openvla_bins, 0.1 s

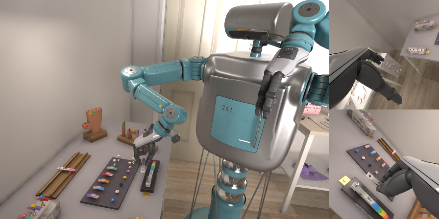R -80 199 759, -7 94 34, -100 -6 -4, 1, tips 15 35 124, 16 57 126, 7 45 63. L 245 -10 481, -7 94 35, 63 -23 74, 96, tips 15 12 123, 21 -106 124, 4 -106 125. Base. Camera 532, 7 -94 -35

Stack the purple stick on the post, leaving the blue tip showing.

134 132 128 127 135 131 0 128 128 128 128 128 128 128 128 128 128 128 128 128 128 128 255 128 128 128 128 128 128 128 128 128 128 128 128
